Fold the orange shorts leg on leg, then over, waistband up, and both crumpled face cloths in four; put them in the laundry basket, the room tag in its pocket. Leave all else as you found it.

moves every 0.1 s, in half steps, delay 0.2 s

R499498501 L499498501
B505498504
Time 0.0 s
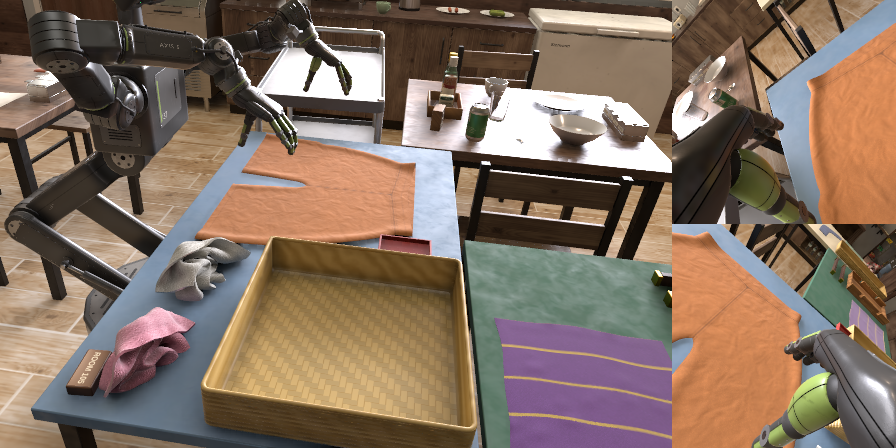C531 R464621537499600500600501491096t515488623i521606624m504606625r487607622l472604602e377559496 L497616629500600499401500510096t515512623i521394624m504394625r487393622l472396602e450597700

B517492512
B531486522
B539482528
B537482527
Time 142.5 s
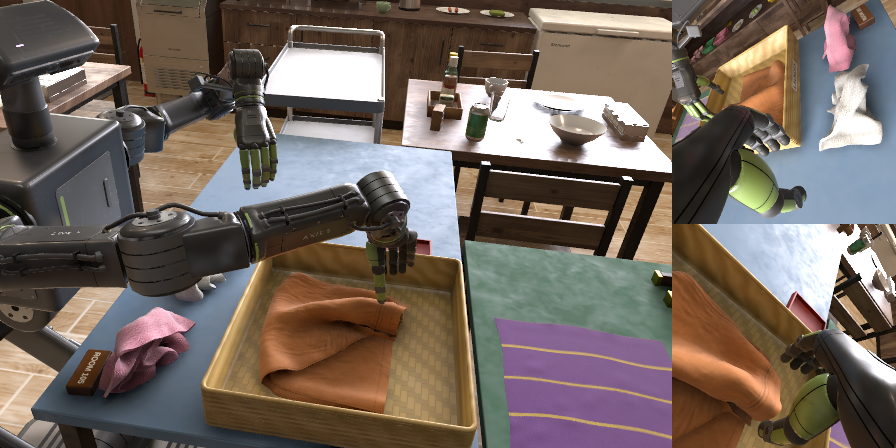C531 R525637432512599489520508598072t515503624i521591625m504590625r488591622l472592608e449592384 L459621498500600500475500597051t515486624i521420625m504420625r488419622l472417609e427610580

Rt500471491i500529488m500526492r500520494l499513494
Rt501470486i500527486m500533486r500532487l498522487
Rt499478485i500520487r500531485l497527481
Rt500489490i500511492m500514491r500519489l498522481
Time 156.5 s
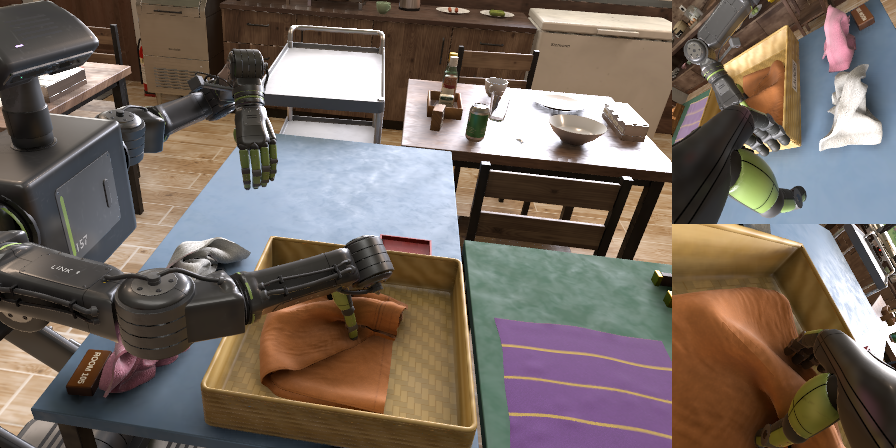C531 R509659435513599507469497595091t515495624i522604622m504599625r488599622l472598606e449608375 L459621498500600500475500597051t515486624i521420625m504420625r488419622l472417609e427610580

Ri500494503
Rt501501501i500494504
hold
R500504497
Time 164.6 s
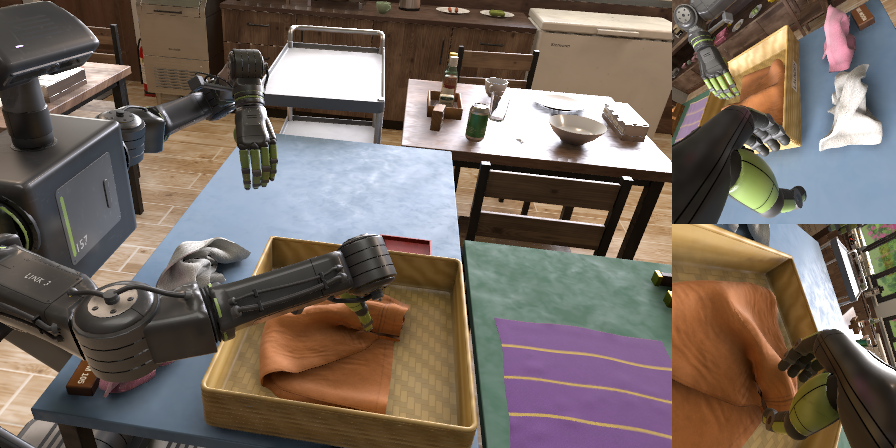C531 R514642418530594517465495594043t515518624i521576625m504577625r488578621l472579609e443604363 L459621498500600500475500597051t515486624i521420625m504420625r488419622l472417609e427610580

R500502497t500499500m500501500
R500506494
R501512493
R504520490
R504528490
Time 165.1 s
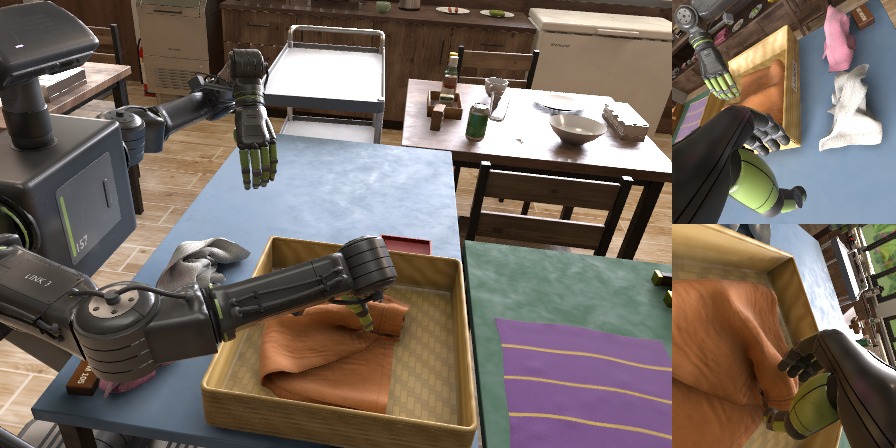C531 R515644418530594517465495594046t515516624i521577626m504577625r488578621l472579609e443605363 L459621498500600500475500597051t515486624i521420625m504420625r488419622l472417609e427610580

R503532492499498499500
R501534496
R500534500e500512500
R499530501
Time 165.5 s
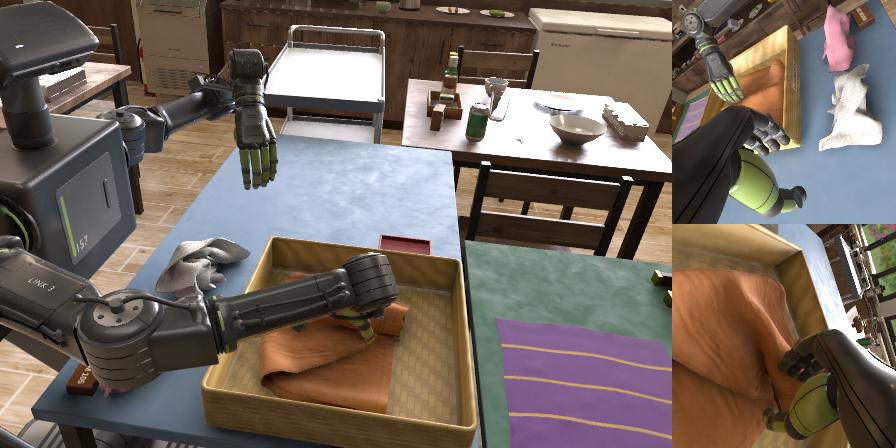C531 R516650416530594516464495593046t515516624i521577626m504577625r488578621l472579609e444609363 L459621497500600500475500597051t515486624i521420625m504420625r488419622l472417609e427610580

R496526501
R497520503
R497512503
R497506500i501500500
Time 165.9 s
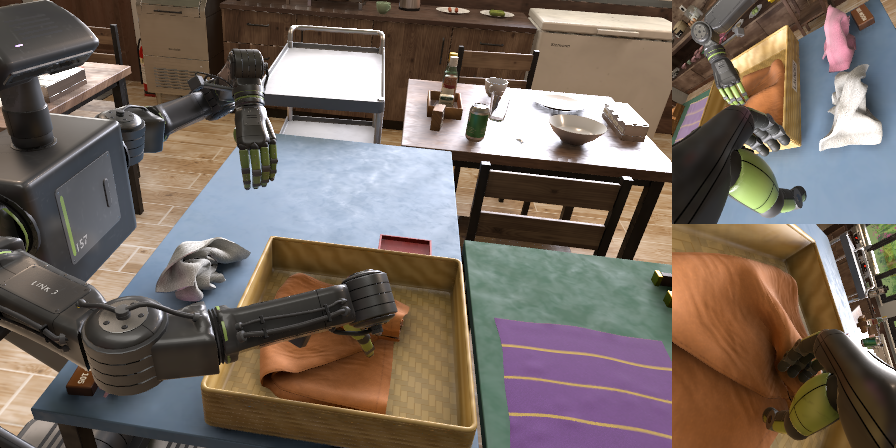C531 R516657417530594516464495593046t515516624i520577626m504577625r488578621l472579609e444611363 L459621497500600500475500597051t515486624i521420625m504420625r488419622l472417609e427610580

hold
Ri501501500
R497502500
hold
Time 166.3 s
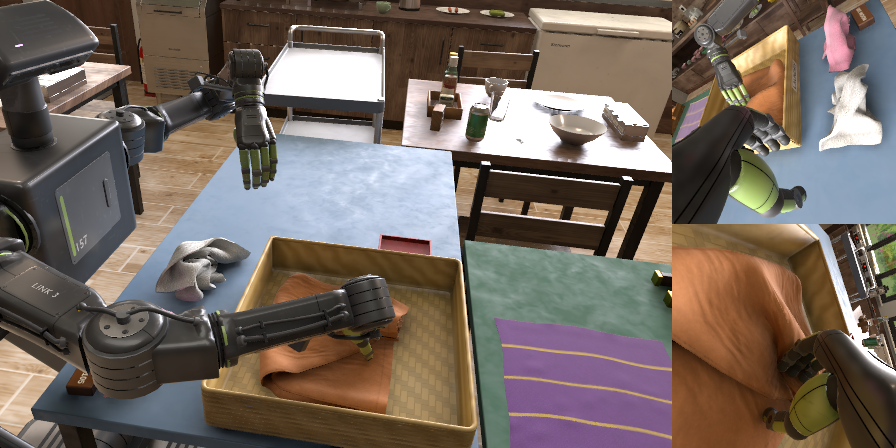C531 R516658417531594516464495593046t515516624i521577625m504577625r488578621l472579609e444611363 L459621498500600500475500597051t515486624i521420625m504420625r488419622l472417609e427610580

Rt500502500i500498500m500497500r500497500l500498500
R497500500t500505500m500499500r500494500l500494500
R497500503t501511499i500495500m500498500
R497500503t501515498i500492499m500497500r500495500l500496500
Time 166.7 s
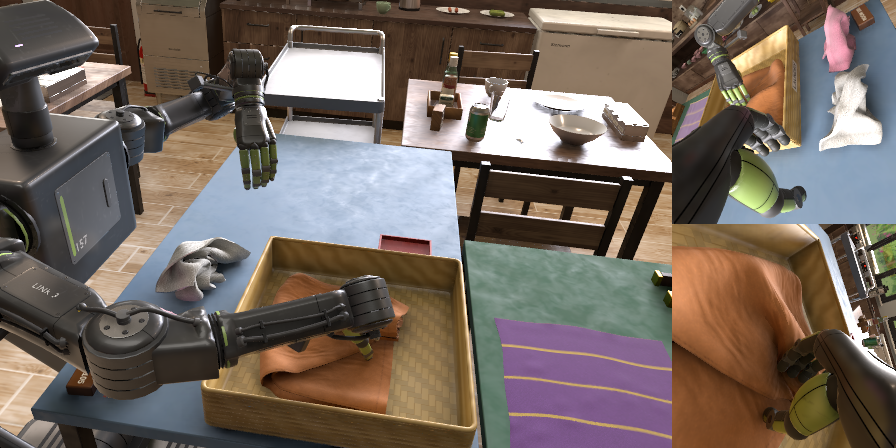C531 R516658418531594517464495593043t515518624i521575625m504576625r488575621l472577609e444612363 L459621498500600500475500597051t515486624i521420625m504420625r488419622l472417609e427610580

R496500504t501513498i500492499m500496500r500496500l500497500
R496500504t500510498i500493499m500495500r500495500l500496500
R497500503t500507498i500494499m500495499r500495500l500495500
R497498503i500495499m500495499r500495500l500495500
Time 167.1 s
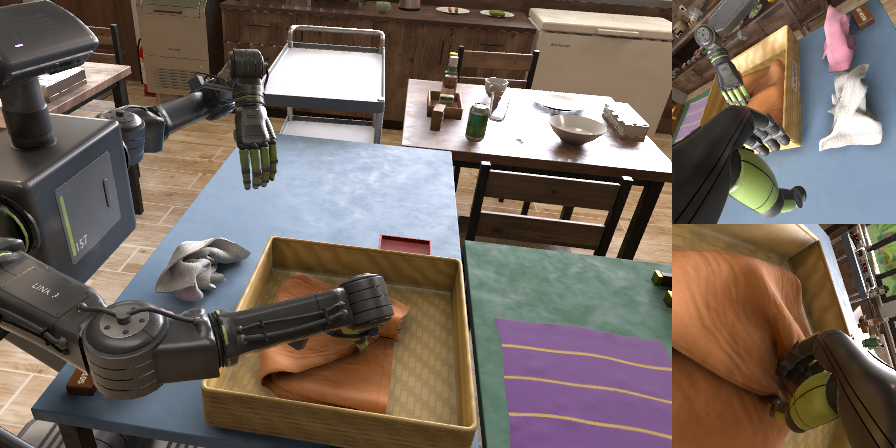C531 R515658419530594516464495593021t516533622i521567624m504571625r488569621l472572609e444612363 L459621498500600500475500597051t515486624i521420625m504420625r488419622l472417609e427610580

R496498504t500504499i500496499r500496500l500496500
R496498504i500497500m500497500r500497500l500497500
R497498503t500503500i500498500r500498500l500497500
R497498503i500498500m500498500r500498500
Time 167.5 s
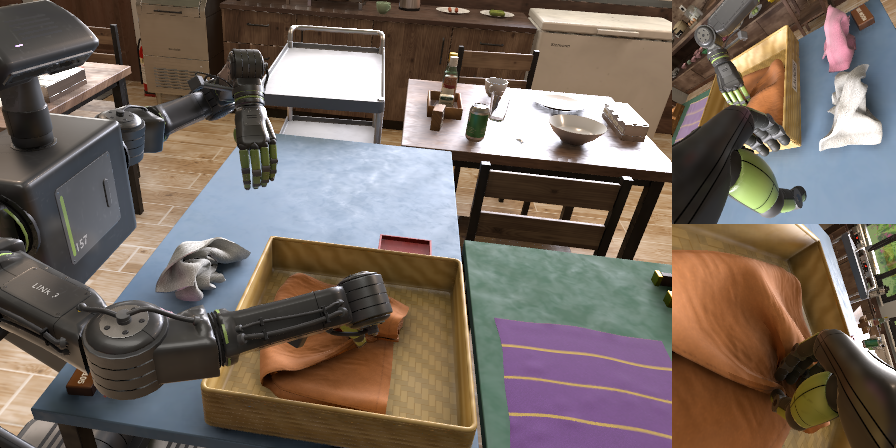C531 R515658420531594516464495593011t516538621i521561623m504566624r488564621l472566609e444612363 L459621497500600500475500597051t515486624i521420625m504420625r488419622l472417609e427610580

R497498506t500503500i500498500m500498500r500497500l500497500
R497498506t500503499i500497500m500497500
R496500504t500503499r500497500l500498500
R496500504t500503499i500498499m500498500l500498500
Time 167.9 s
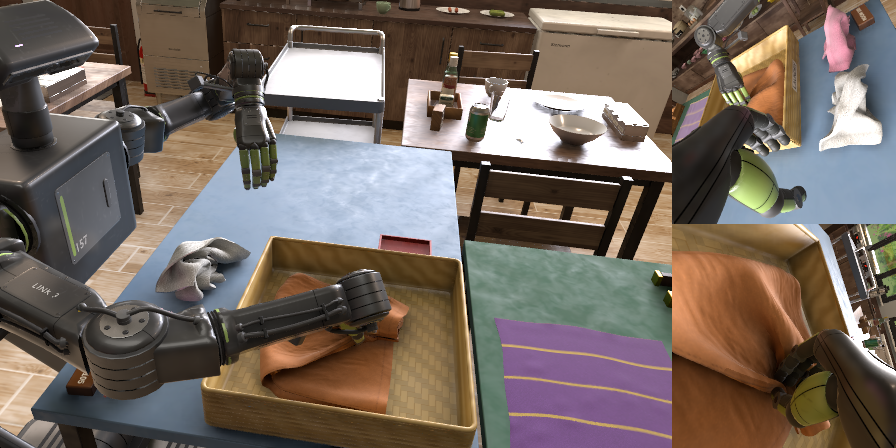C531 R514658421530594516464495593005t516541621i521559624m504563624r488561621l472563609e444612363 L459621497500600500475500597051t515486624i521420625m504420625r488419622l472417609e427610580

R496500504i500498500r500498500l500498500
R496498504t500503500
R496498504i500498500m500499501r500499500l500499500
Rt500504499i500498499r500499500l500499500
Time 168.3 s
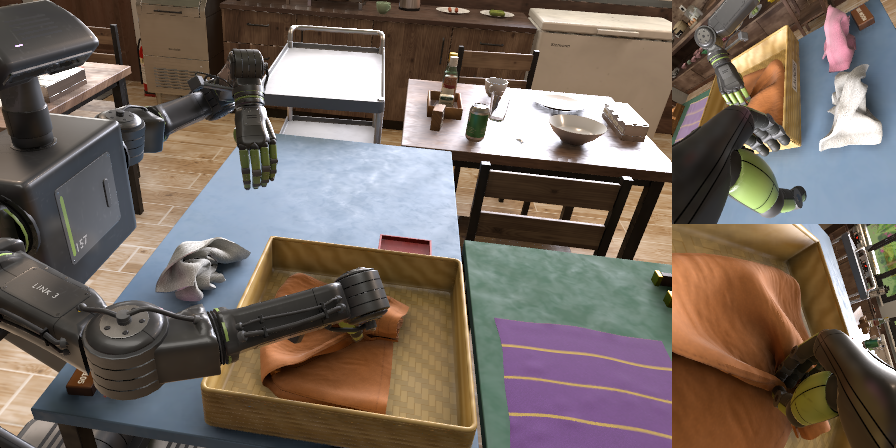C531 R514658422530594516464495593003t516541621i521557624m504561623r488559621l472561609e444612363 L459621497500600500475500597051t515486624i521420625m504420625r488419622l472417609e427610580

Rt500505499i500497499m500498500r500498500l500498500
Ri500496499l500498500
Rm500498500
Rt500505498r500498500l500498500
Ri499495499m501498500
Rt500506498
hold
Rm500499500r500499500l500499500
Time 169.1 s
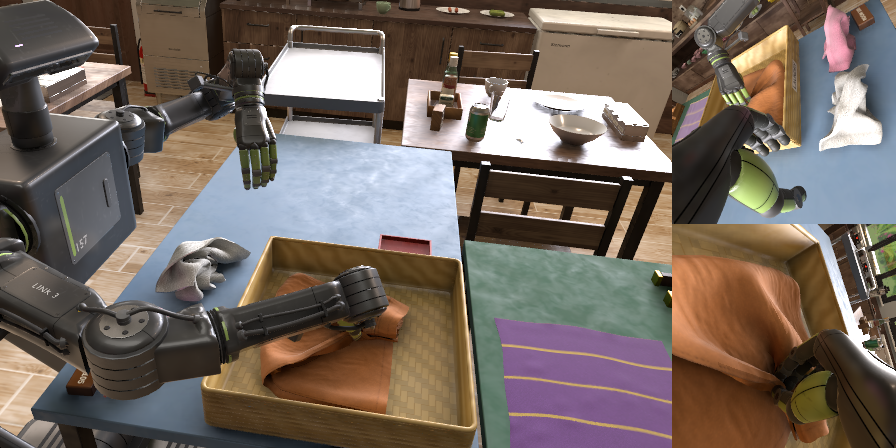C531 R514658422530594516464495593000t516542622i521556625m505557624r488555621l472557609e444612363 L459621498500600500475500597051t515486624i521420625m504420625r488419622l472417609e427610580

Rt500507498i500494498m500499500
R499496499500502500500r500498500
R500492497l501499500
R500484492497504500500t500508497m500498499
R500476489496506501500m500498500
R500472486496506501500l500499500
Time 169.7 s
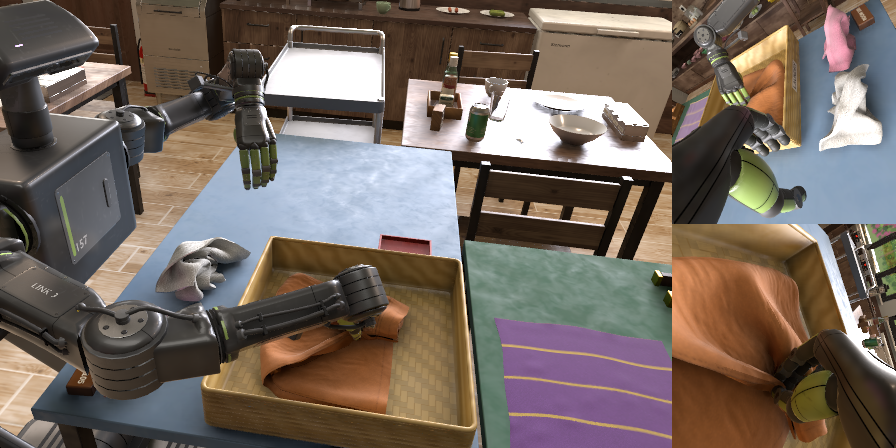C531 R514656422530594515466496594000t516542622i521557625m504557624r488553621l473556609e443611363 L459621497500600500475500597051t515486624i521420625m504420625r488419622l472417609e427610580

R500474483494506503500
R502482482493508501500i500493498e497474497
R502490482493510501500e494478494
R500494480492512500500r500499500e494484491
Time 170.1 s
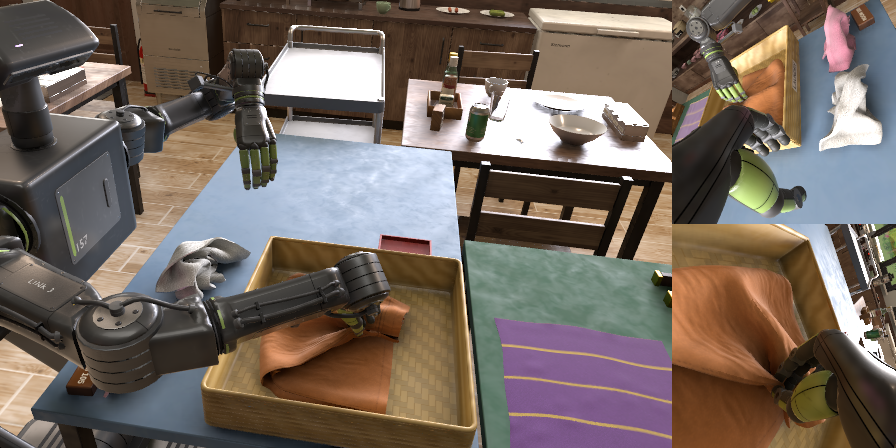C531 R515652418530595509471500596000t516542622i521557625m504556625r488553621l473555609e443606362 L459621498500600500475500597051t515486624i521420625m504420625r488419622l472417609e427610580

R499496479490512501500e496490493
R500498477490512501500
R500498477489512500500
R500498477489512500500
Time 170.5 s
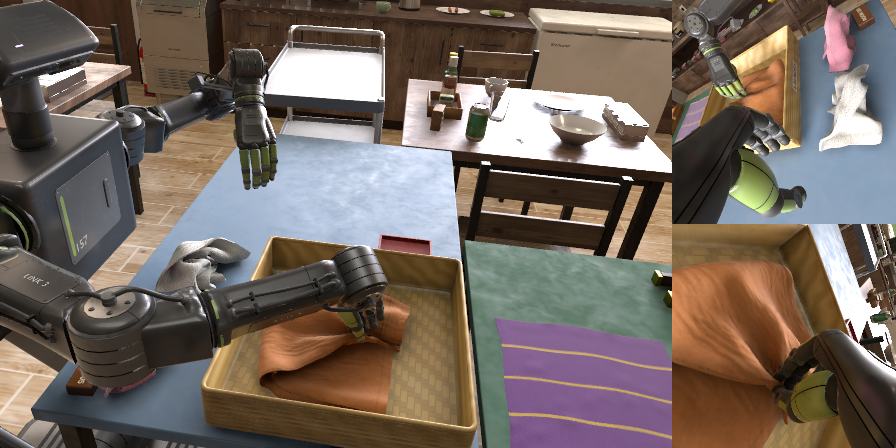C531 R515652414529596500479506598000t516542622i521556625m504556625r488552621l473555609e442604360 L459621497500600500475500597051t515486624i521420625m504420625r488419622l472417609e427610580

R500498477490512501500
R502498476490512501500
R500498475489512500500
R499498476492510500500
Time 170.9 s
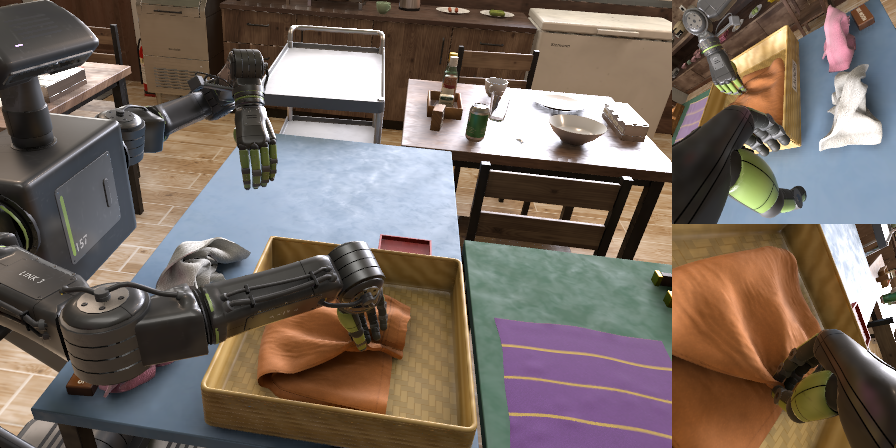C531 R516652409528595490488514598000t516542622i521556625m504556625r488552621l473555609e441601359 L459621498500600500475500597051t515486624i521420625m504420625r488419622l472417609e427610580

R499498479493508499500
R499498484494508500500
R499498490
R499498496499502501500
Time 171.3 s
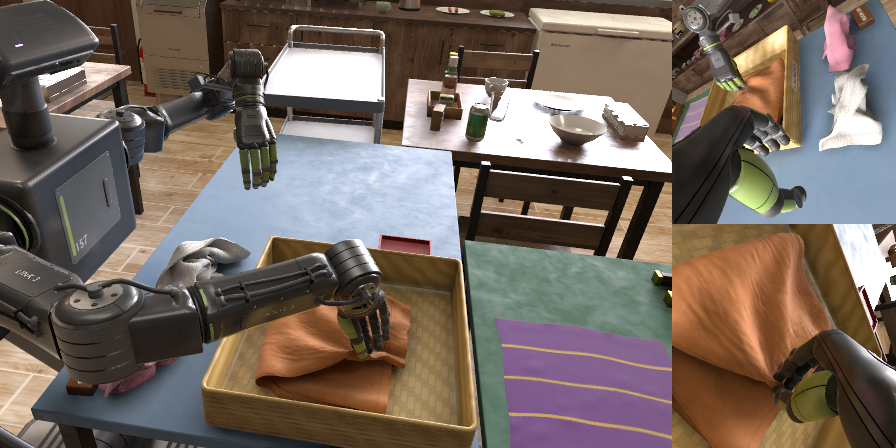C531 R516652404527595482495520598000t516542622i521556625m504556625r488552621l473555609e440600358 L459621497500600500475500597051t515486624i521420625m504420625r488419622l472417609e427610580

hold
hold
hold
hold
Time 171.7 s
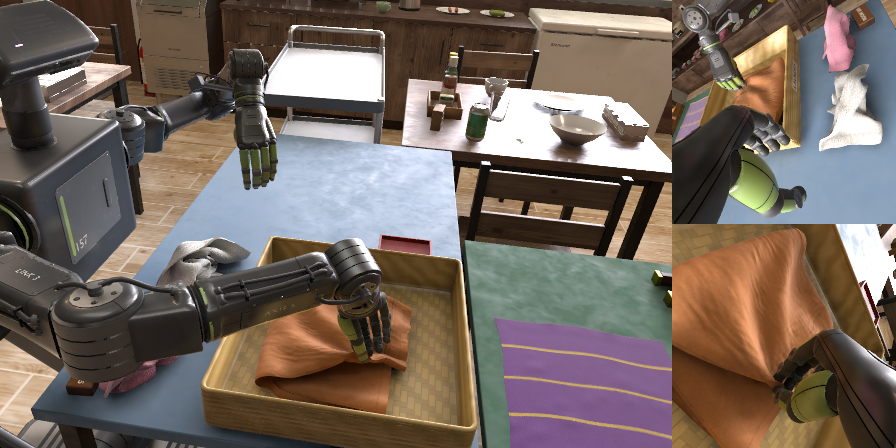C531 R516652404527595481496520598000t516542622i521556625m504556625r488552621l473555609e440600358 L459621497500600500475500597051t515486624i521420625m504420625r488419622l472417609e427610580

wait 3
R497504491
R496508484500502500500
R495510480500506500500
R495510480
R496508484t500505499i499495499m500499500r500502500l500501500e493496493
R499502490500502500500t500496501i499501500m500503500r500507501l500506500e499494499
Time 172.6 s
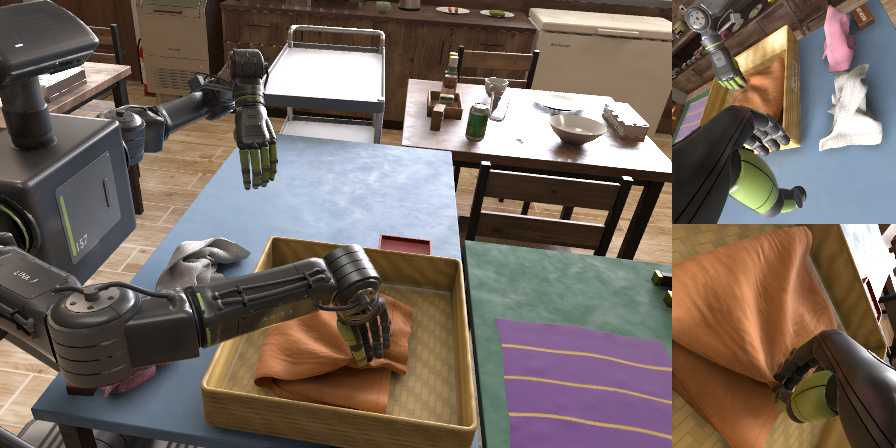C531 R515654401526595481498520598000t516542622i521556625m504556625r488552621l473555609e439601356 L459621497500600500475500597051t515486624i521420625m504420625r488419622l472417609e427610580

R500498494t499490502i500505500m500505501r500509500l499509500
R499498496t499489502i500506500m500506501r500509500l499509500
R497500497t500490501i500508500m500506500r500507500l500507500
R497498497i500504500
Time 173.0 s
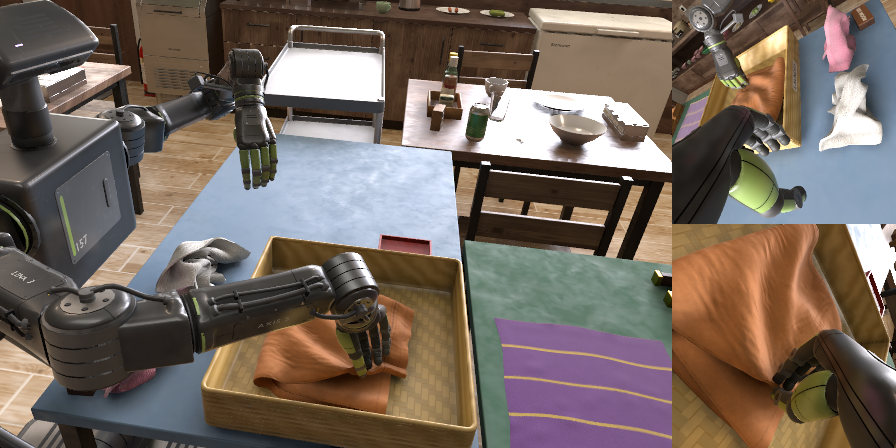C531 R515655399526595480499521598008t515536624i521559625m504559625r488559621l472561609e438600356 L459621497500600500475500597051t515486624i521420625m504420625r488419622l472417609e427610580

hold
R499498499t500496500i500503500m500504500r500504500l500504500
Rr500503500
R499498499
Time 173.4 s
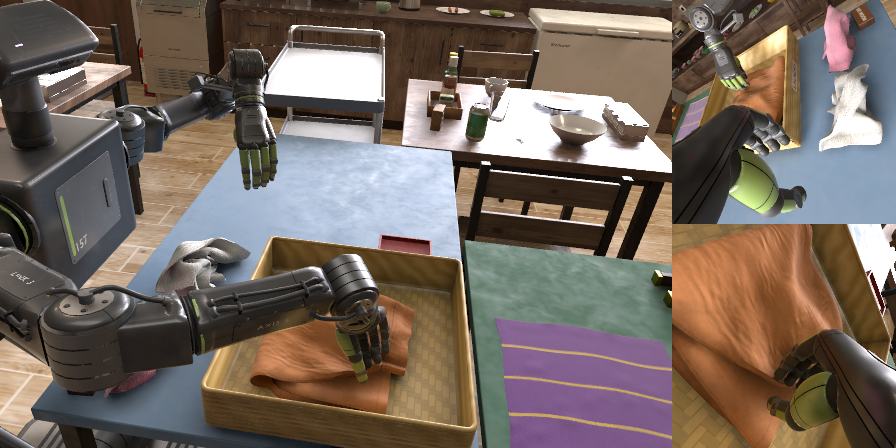C531 R515655399526595480499521598020t515529624i521564625m504564625r488565622l472567609e438600355 L459621497500600500475500597051t515486624i521420625m504420625r488419622l472417609e427610580

hold
Rt500497500i500503500m500503500r500503500l500503500
R497498497t500497500i500503500
R497496497501504499500t500495500i500505500m500505500r500505500l500505500
R497486497504508501500t500496500i500504500r500504500
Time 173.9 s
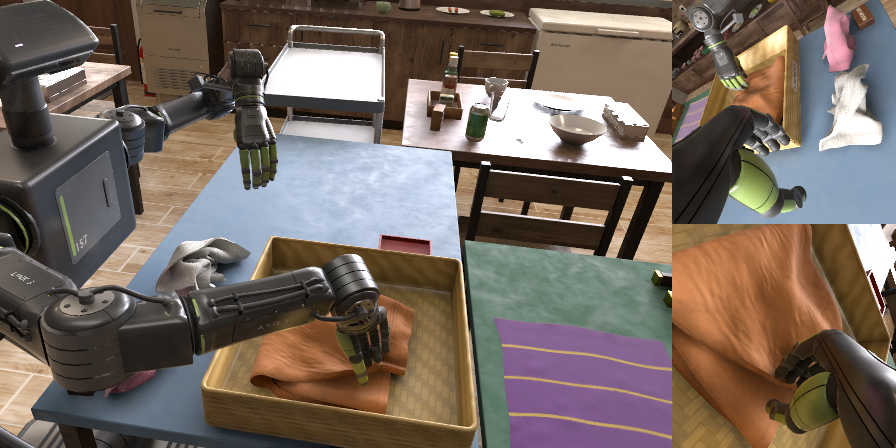C531 R515655398526595480499521598029t515525624i521569625m504569625r488569622l472571609e438600355 L459621497500600500475500597051t515486624i521420625m504420625r488419622l472417609e427610580

R497476497506512503500t500495500i500505500m500505500r500505500l500505500
R497466497506514503500t500495500i500504500m500504500r500504500l500504500
R494458497504514501500t500495500i500505500m500505500r500505500l500505500
R493454499504512501500t500495500i500504500m500504500r500504500l500504500
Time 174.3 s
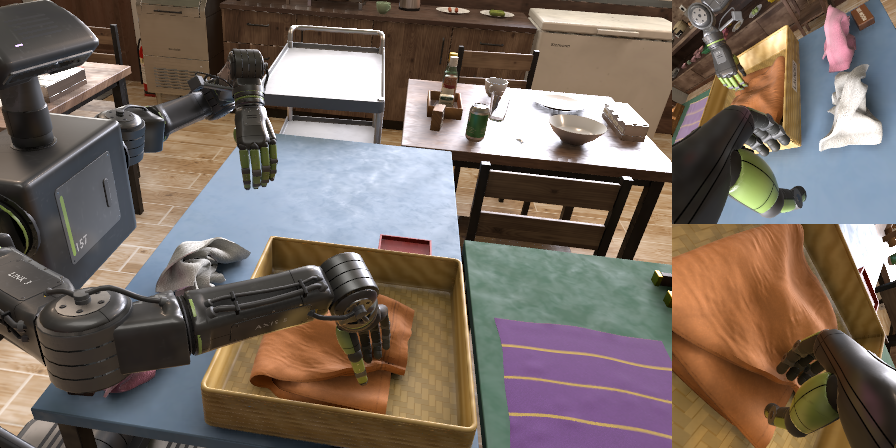C531 R515652398523595482505518598039t515520624i521574625m504574625r488575622l472577609e437599354 L459621497500600500475500597051t515486624i521420625m504420625r488419622l472417609e427610580

R492456497504512504500t500495500i500505500m500505500r500505500l500505500
R493460499504516504500t500495500i500504500m500504500r500504500l500504500
R493464499506518503500t500496500i500504500m500504500r500504500l500504500
R492468500507522501500e483478489
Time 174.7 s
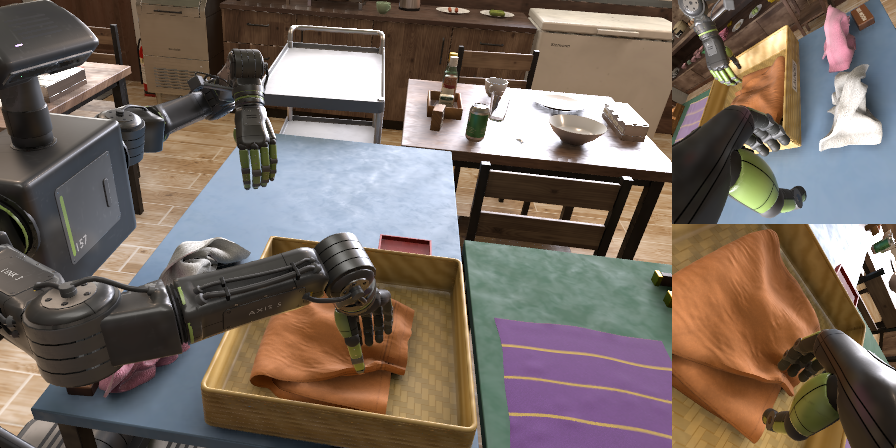C531 R514643398519597482514515598051t515514624i521580625m504580625r488580622l472583609e436595353 L459621497500600500475500597051t515486624i521420625m504420625r488419622l472417609e427610580

R489472500507528501500t500497500i500503500m500503500r500503500l501502500
R489474500507530501500
R489474500508530503500t500498500i500502500m500502500r500502500l500502500
R487474501508530503500
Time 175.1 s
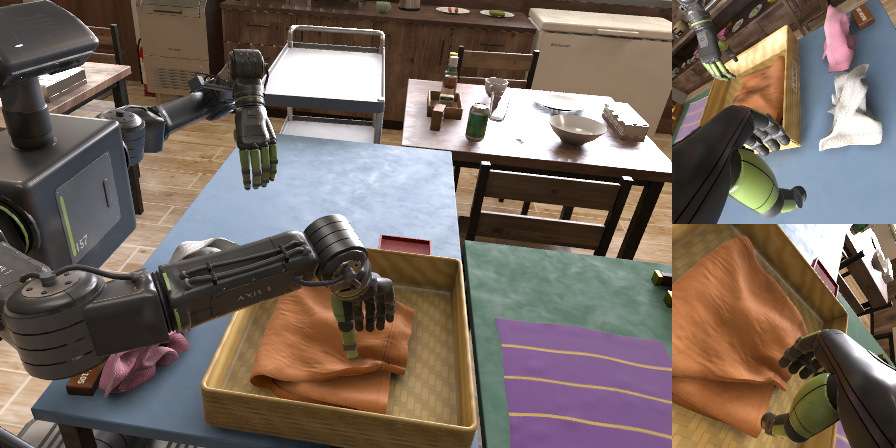C531 R512636398515598484532511594059t515510624i521584625m504584625r488584622l472586609e432591351 L459621497500600500475500597051t515486624i521420625m504420625r488419622l472417609e427610580

R486476503507530501500t500498500i500502500m500502500r500502500
R486476503507530501500l500501500
R486476503508530503500t501497500i500503500m500503500r500503500l500502500e480476491
R486478503507532501500i500502500r500502500
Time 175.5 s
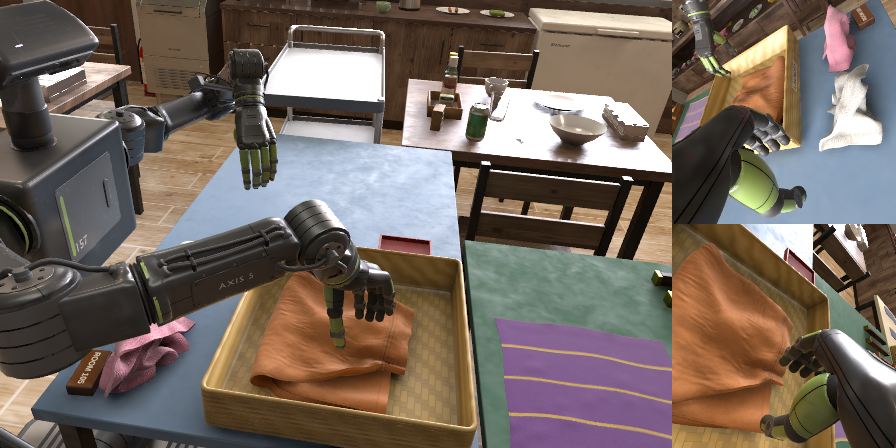C531 R509632399510599487552506585063t515508624i521586625m504586625r488586622l472588609e429587348 L459621497500600500475500597051t515486624i521420625m504420625r488419622l472417609e427610580

R483478506507530501500t500497500i500502500m500502500r500502500l500502499
R480478505507530501500
R480480503508530503500t500498500i500502500m500502500r500502500l500502499
R479482504508530503500
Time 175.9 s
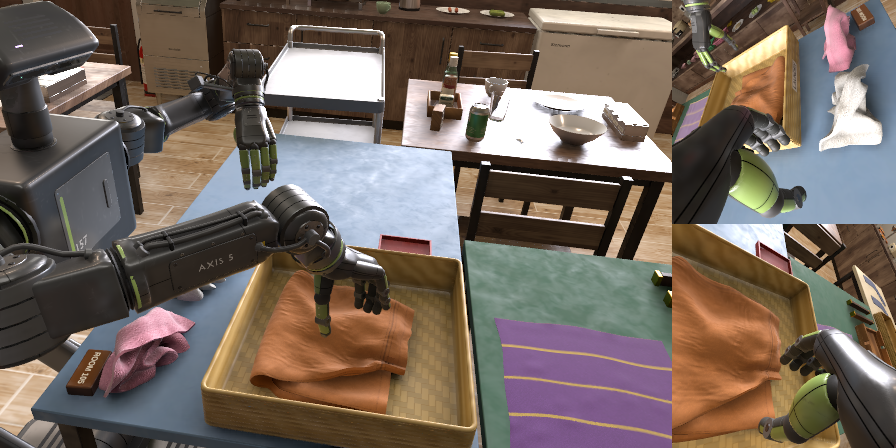C531 R506627400505599490570503571068t515505624i521588625m504588625r487589622l472589609e424582346 L459621497500600500475500597051t515486624i521420625m504420625r488419622l472417609e427610580

R479482507507530501500t500498500i500503500m500503500r500503500l500505498
R479482507507532501500i500502500r500502500e480472497
R477484505507530501500t500498500i500502500r500502500l499505498e480474497
R477488505507526501500e482478498
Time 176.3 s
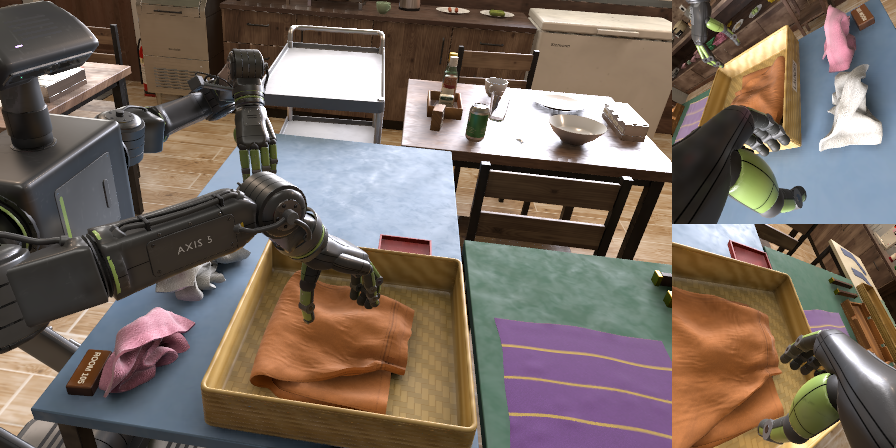C531 R502624401502600495584501554072t515503624i521591625m504591625r487591622l473589609e420577345 L459621497500600500475500597051t515486624i521420625m504420625r488419622l472417609e427610580

R480492505507524501500
R487492504504518501500
R490494501501510501500
R494498500501504501500
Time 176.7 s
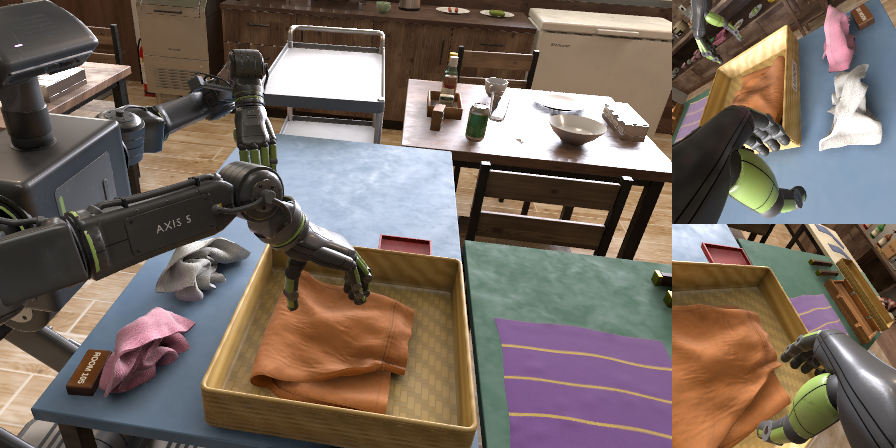C531 R498621403501600500593499536075t515502625i521592625m504591625r487592622l473590609e417574345 L459621497500600500475500597051t515486624i521420625m504420625r488419622l472417609e427610580

hold
hold
hold
Rt500499500i500501500m500501500
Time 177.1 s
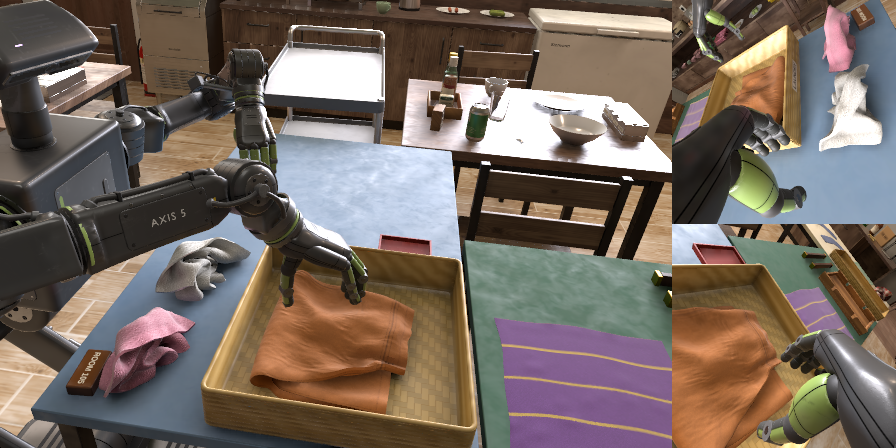C531 R497621403500600500594500533075t515502625i521592625m504592625r487592622l473590609e417573344 L459621497500600500475500597051t515486624i521420625m504420625r488419622l472417609e427610580

Rt500496500i500504500m500503500r500501500
Rt500491500i500507501m500507501r500505500l499506498
Rt500488499i500508500m500511501r500509500l500507497
Rt500490498i500509498m500511500r500509500l499511495
Rm500508499r500508500l499510495
Rr500506500l499509495
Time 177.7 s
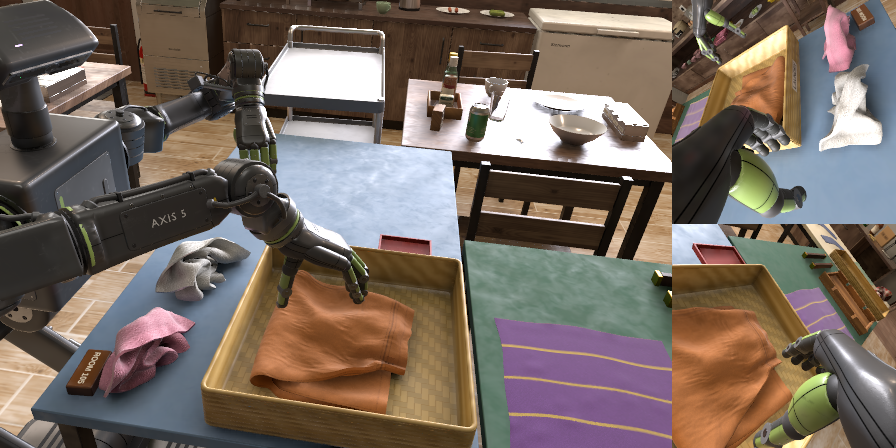C531 R497621403500600500594500533096t515490624i521601625m504603626r487601622l473595607e417573344 L459621497500600500475500597051t515486624i521420625m504420625r488419622l472417609e427610580

Rt500499500
hold
hold
B496502500
B484505500
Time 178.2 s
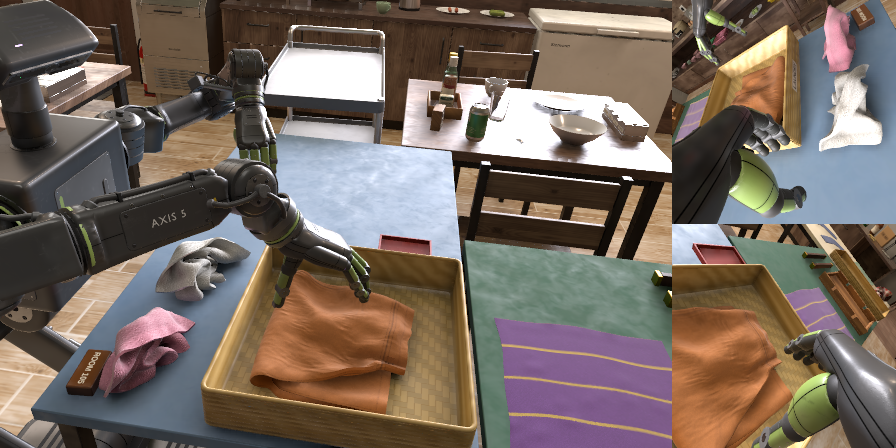C531 R497621403500600500594500534096t515487623i521605624m504607625r487607622l473601604e417573344 L459621497500600500475500597051t515486624i521420625m504420625r488419622l472417609e427610580

B469510501
B457515501
B449518502
B446519502
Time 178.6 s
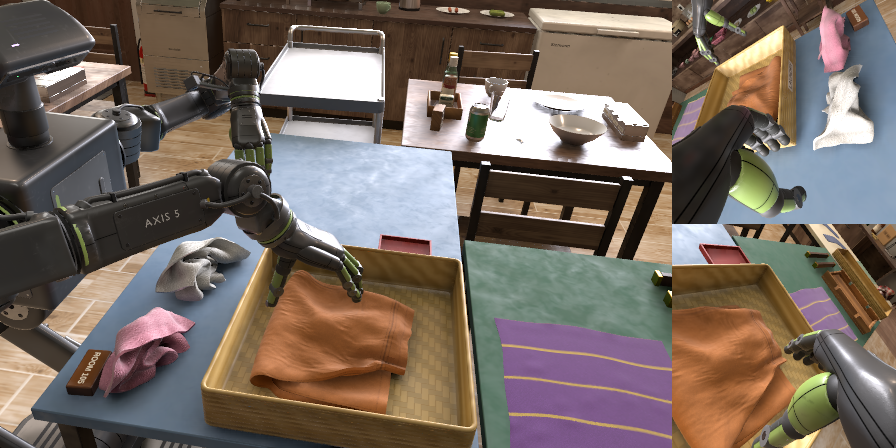C531 R490622407499600501594500534096t515488623i521605624m504607625r487607622l473601604e406573350 L451621501500600500475500597051t515486624i521420625m504420625r488419622l472417609e415610586

B449518502
R504502499 B458515501
B470510500
B485505500
